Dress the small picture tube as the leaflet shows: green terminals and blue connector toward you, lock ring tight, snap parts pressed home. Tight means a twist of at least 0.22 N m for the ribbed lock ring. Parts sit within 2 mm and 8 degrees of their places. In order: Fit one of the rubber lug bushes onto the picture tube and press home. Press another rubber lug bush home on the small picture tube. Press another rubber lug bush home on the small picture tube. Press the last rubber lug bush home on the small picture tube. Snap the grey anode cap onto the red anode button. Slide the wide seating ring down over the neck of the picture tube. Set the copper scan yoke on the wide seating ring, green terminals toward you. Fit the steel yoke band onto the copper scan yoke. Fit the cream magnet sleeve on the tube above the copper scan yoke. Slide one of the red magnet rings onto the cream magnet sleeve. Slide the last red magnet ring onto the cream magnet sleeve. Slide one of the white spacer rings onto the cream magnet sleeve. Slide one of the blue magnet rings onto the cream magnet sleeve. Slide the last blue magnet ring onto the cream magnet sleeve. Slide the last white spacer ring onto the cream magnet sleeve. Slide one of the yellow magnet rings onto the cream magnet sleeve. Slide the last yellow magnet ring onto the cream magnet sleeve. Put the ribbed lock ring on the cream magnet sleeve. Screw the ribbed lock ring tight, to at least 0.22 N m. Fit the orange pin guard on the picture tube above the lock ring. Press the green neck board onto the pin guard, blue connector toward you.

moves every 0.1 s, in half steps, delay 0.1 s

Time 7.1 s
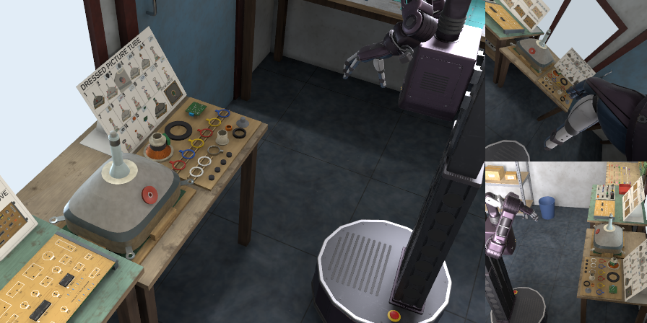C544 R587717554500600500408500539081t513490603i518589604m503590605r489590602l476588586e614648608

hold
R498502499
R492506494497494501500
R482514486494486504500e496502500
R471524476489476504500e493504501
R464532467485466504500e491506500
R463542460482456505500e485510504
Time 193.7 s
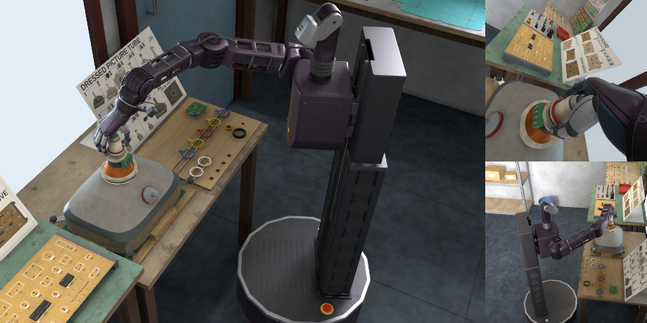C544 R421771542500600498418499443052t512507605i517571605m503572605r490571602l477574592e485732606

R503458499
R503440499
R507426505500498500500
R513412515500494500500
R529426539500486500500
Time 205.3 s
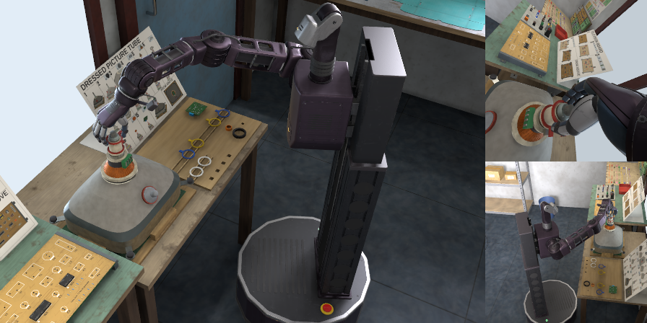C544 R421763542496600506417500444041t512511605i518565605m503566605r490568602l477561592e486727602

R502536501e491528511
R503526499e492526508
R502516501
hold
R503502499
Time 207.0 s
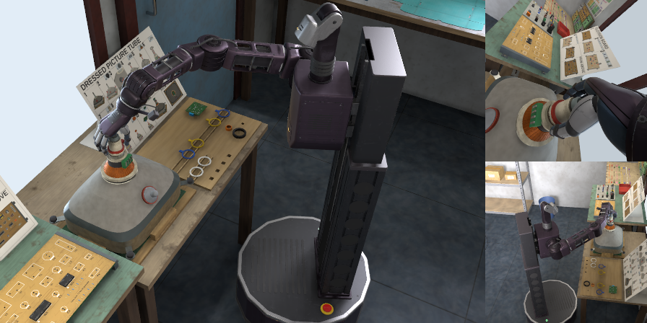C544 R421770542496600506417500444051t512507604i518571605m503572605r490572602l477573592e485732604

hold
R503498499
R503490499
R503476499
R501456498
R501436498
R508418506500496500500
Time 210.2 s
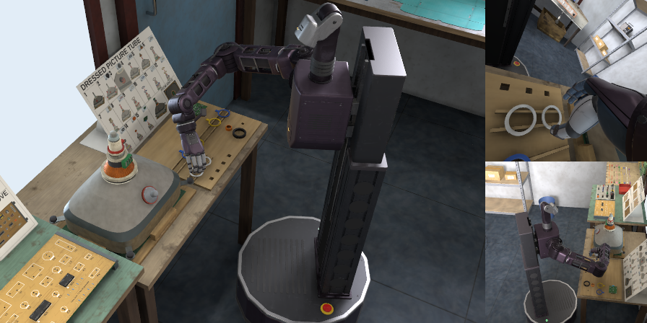C544 R474828584498600496546497411051t512507604i518571605m503572605r490572602l477573592e499772658

hold
hold
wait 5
R501512498
R501524498502500501500
R502528496
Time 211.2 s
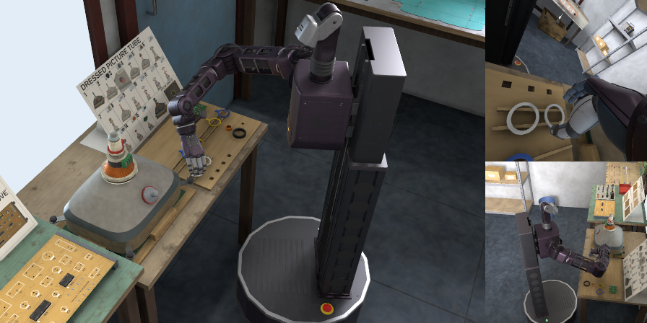C544 R474829584498600496546497411051t512507604i518571605m503572605r490572602l477573592e499774658

R501524498
R501518498
R501512498
hold
hold
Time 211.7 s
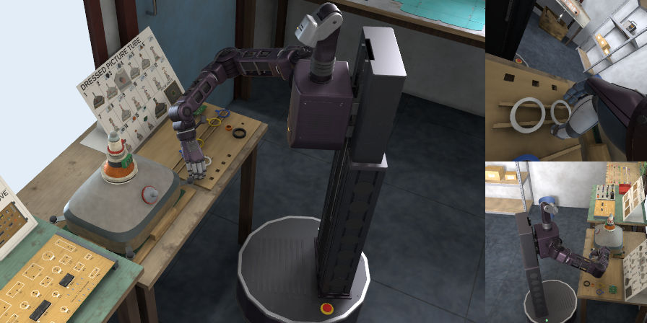C544 R474835584497600497546498411051t512507604i518571605m503572605r490572602l477573592e500776656

hold
R503500499t500506500i500494500m500495500r500495500l500497500
R502500501
Rm500495500r500495500l500497499
Rt500505500i500495500m500495500r500499500l500497499
Rt500499500i499500500m500495500l500497500
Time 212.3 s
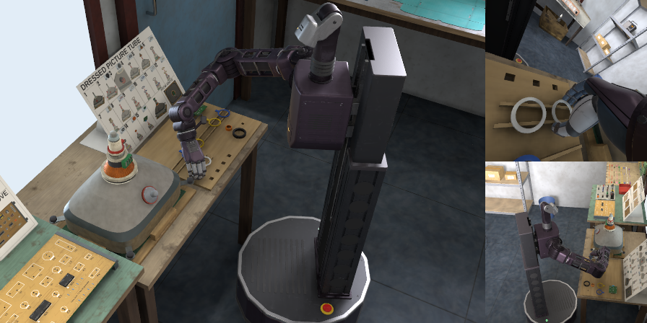C544 R474835584497600496546498411043t512512604i518566605m503567605r489569602l477570592e500777656

Rt500503500i500499500m500499500l500494500
Rt501505500m500501500
Rt501507500i500498500l500496500
Rt500505500m500499500
Ri500496500l500499500
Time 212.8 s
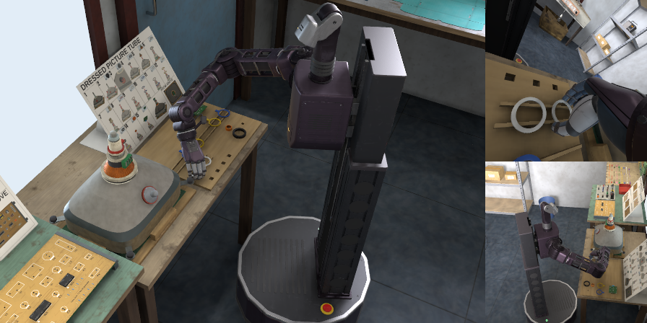C544 R474835584497600496546498411041t512512605i518566605m503567606r489569602l477563592e500777656

hold
Rm500498499
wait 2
R501496498
R501492498
R501484498
R501476498
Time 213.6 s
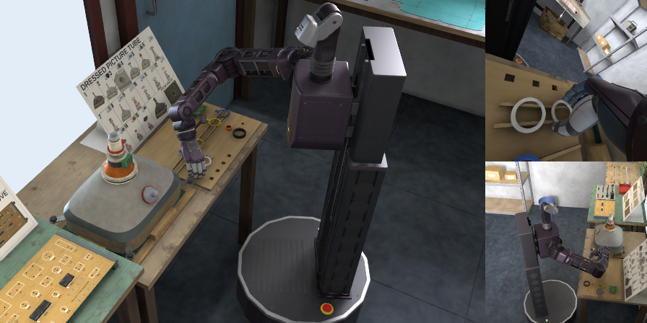C544 R474834584497600497546498411041t512512605i518565605m503567605r489568602l477562592e500776656

R499462497500502500500
R496450494500508500500
R490436489500518500500
R481426483500526500500e491458509
R476414476500534500500e487450505
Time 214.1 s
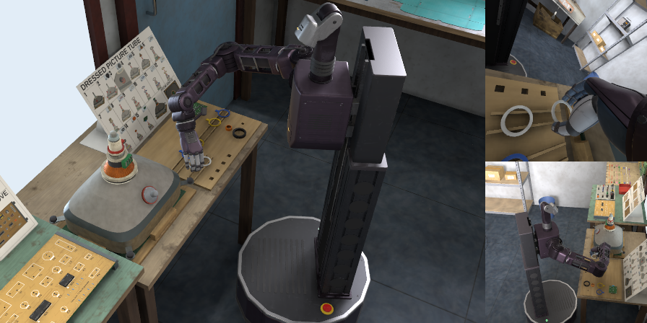C544 R472821583497600497537498407041t512512605i518565605m503567605r489568602l477562592e499770659

R469406471500540500500e485446500
R465402469500542500500e485448495
R462402468498542499500e483444490
R461404465500542500500
R460404462500542500500
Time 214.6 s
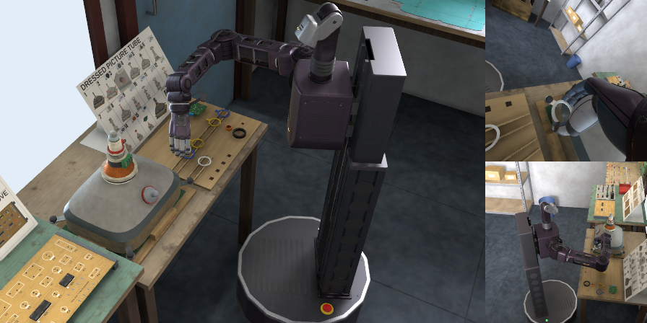C544 R464801577496600498508498400041t512512605i518565605m503567605r489568602l477562592e495760658

R458406462500542500500
R456410461500542500500
R452412459500542500500
R451410457500542500500
R450414456499542502500e482436446
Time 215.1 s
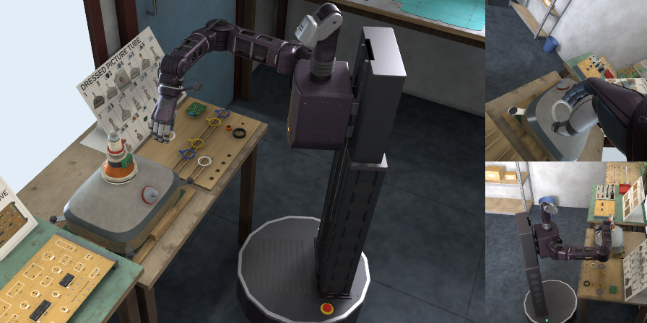C544 R452777567497600499470499404041t512512605i518565605m503567605r489568602l477562592e489743648

R448416455499542502500e485436441
R446420454499542502500e488434433
R443420451500542500500e490440423
R440424447500542500500
R437428446501542503500
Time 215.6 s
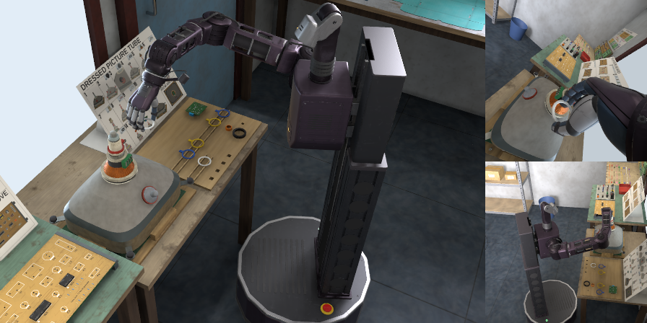C544 R438758556497600500440499420041t512512605i518565605m503567605r489568602l477562592e486728631

R436440443501540503500
R434450442501540503500
R438474446499536502500
R448496455501530503500
R465516469501518503500
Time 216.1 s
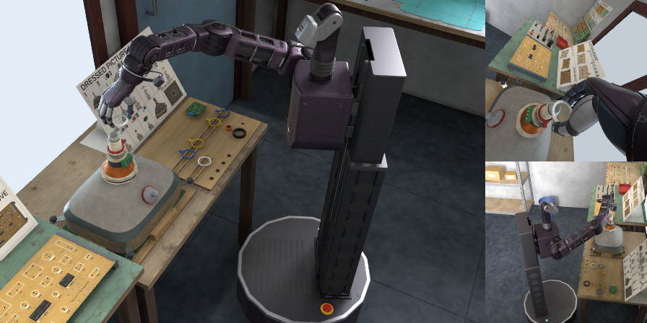C544 R423749544497600501418499443041t512512605i518565605m503567605r489568602l477562592e488723604

R481526483501508503500
R492522494
R498512499
hold
hold
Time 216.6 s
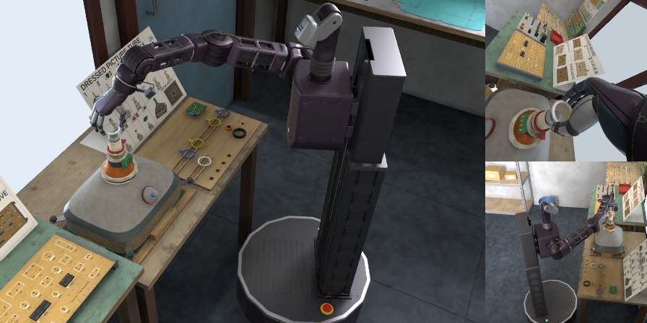C544 R420752542497600502416498446041t512512605i518565605m503567605r489568602l477562592e488725599

hold
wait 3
R504500500
hold
hold
hold
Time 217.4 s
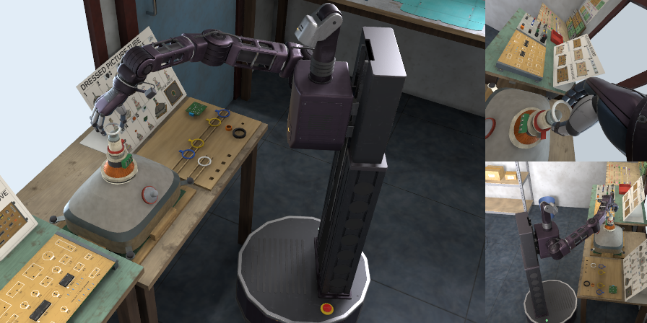C544 R421753542496600502416498445041t512512605i518565605m503567605r489568602l477562592e487725600

R502512501495502498500
R502528501492502494500
R501538503
R502536501
R503530499
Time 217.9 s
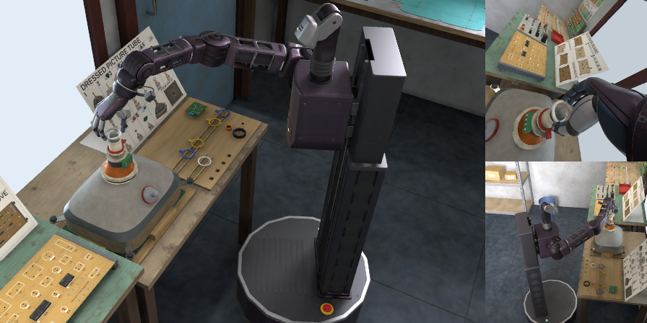C544 R421758542499600498416498446041t512512605i518565605m503567605r489568602l477562592e486728603

R503526497
R503528499e498506510
R503530499
R503530499
R503530499
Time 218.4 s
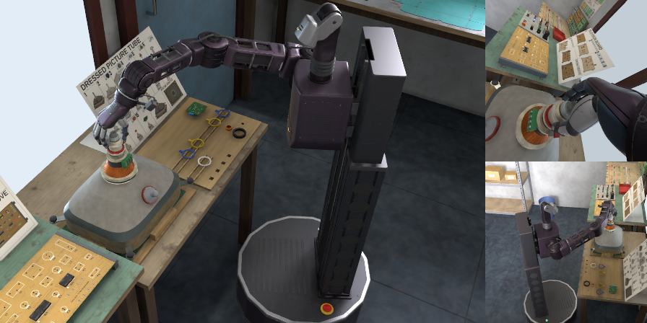C544 R421765542499600498416498446041t512512605i518565605m503567605r489568602l477562592e485730605

R502524501
R502516501
hold
hold
hold
Rt500502500i499499500m500499500
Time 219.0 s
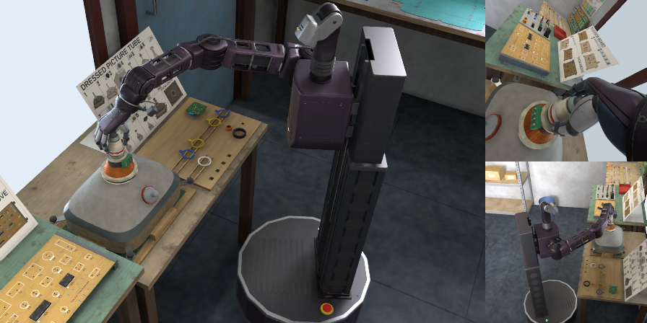C544 R421769542499600498416498446042t512512605i518566606m503567606r489568602l477562592e484733606

Rt500501500i500501500m500500501
Rt500498500i500502500m500502500r500502500l500502500
Rt500496500i500504500m500504500r500505500l500505500
Rt500495500i500504500m500505499r500504500l500505500
Ri500504500m500503500l500507500
Rl500507500
Rl500506500
hold
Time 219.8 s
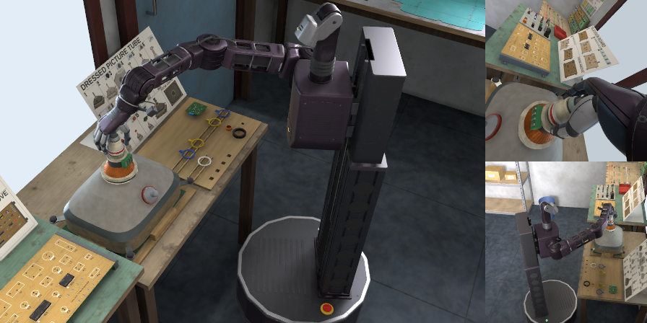C544 R421770542499600498416498446052t512507605i518571606m503571605r489572602l477573592e484733606

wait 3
R503490499
R503476499
R503458497
R503440499
R507424505500496500500
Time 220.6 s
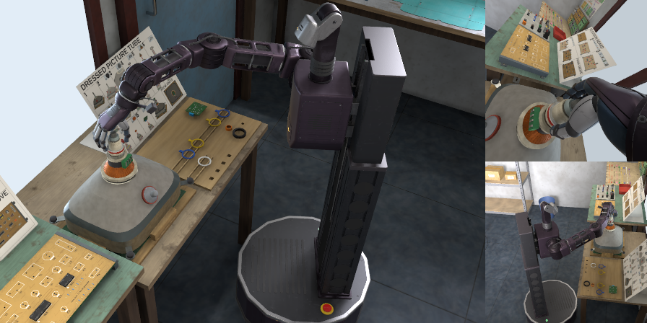C544 R421766542499600498416498446052t512507605i518571606m503571605r489572602l477574592e485731606

R514410517500490500500
R531424538500480500500
R548452565501468503500e500478598
R558490582501460503500e500498629
R561520589500458500500
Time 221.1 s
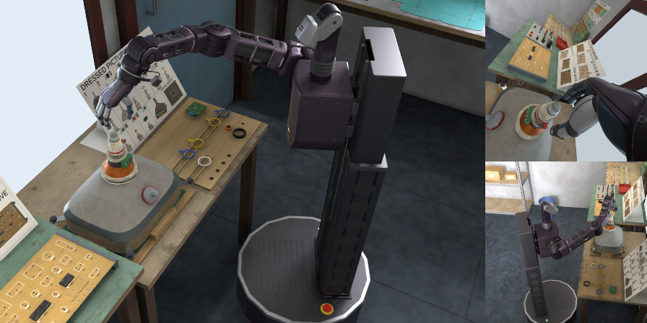C544 R427749550498600498425497434052t512507605i518571606m503571605r489572602l477574592e486724620

R561542584501456498500
R559554579501456498500
R557564573503456499500
R554570570502458501500
R551576567500458500500
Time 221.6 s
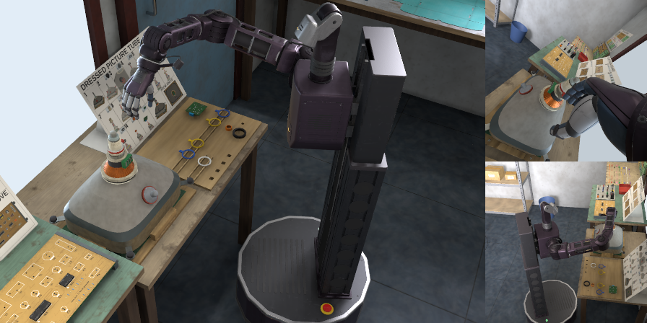C544 R439758568498600498449497414052t512507605i518571606m503571605r489572602l477574592e488732641

R549582563501458498500e525558568
R546586560501456498500
R545588557502456501500
R544590554500456500500
R540590553500458500500
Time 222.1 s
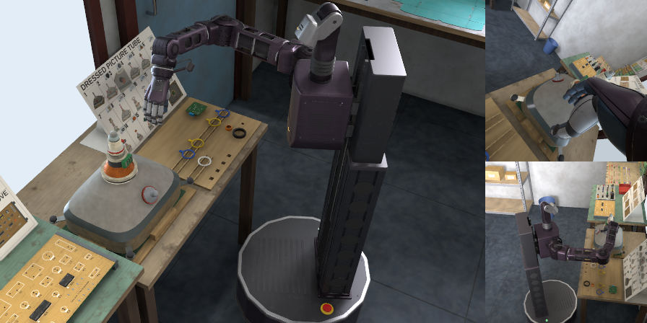C544 R451779585497600498486497401052t512507605i518571606m503571605r489572602l477574592e496750659

R539592550500458500500
R538592548502458501500
R535594544502458501500e521542518
R533596543502456501500e518530514
R530598540502458501500e515524511
